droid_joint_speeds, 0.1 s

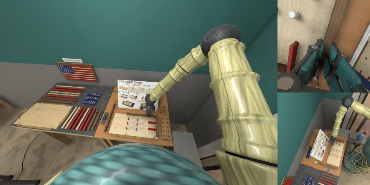R joints 114 3 29 112 -80 -27 -4, 596 -4 907, 0 0 -100, 100 5 0, 13. Torso joints 835. Base. Camera 130 13 1684, 69 11 -72, 16 -99 0

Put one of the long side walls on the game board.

[-0.03, -0.02, -0.02, -0.02, -0.02, 0.03, 0.02, 1.00, 0.000, 0.000, 0.000, 0.00]
